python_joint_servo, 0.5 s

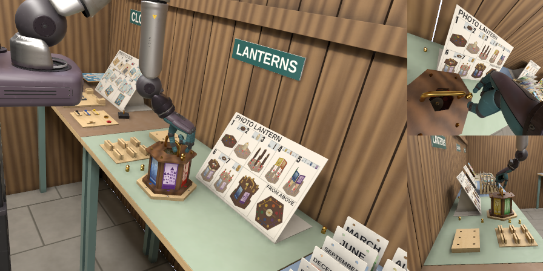R joints -1 55 -6 125 16 -38 7, 466 -64 182, 5 -3 -100, 91 -41 5, 13, tips 15 27 125, 15 67 125, 6 44 74, -10 40 66, -21 39 60. Torso joints 975. Base. Camera -32 -948 646, 51 78 -37, 86 -48 16
arm.servo_j([-0.011, 0.957, -0.103, 2.185, 0.283, -0.671, 0.120])
arm.gripper.move(0.013)
arm.move_thumb(0.015, 0.027, 0.125)
arm.move_index(0.015, 0.067, 0.125)
arm.move_middle(0.006, 0.044, 0.074)
arm.move_ring(-0.010, 0.040, 0.066)
arm.move_little(-0.021, 0.039, 0.060)
torso.move(0.975)
base.move(0.000, 0.000, 0.000)

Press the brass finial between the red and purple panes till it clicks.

arm.servo_j([0.005, 1.032, -0.100, 2.122, 0.270, -0.683, 0.127])
arm.move_index(0.015, 0.066, 0.125)
arm.move_little(-0.020, 0.039, 0.059)
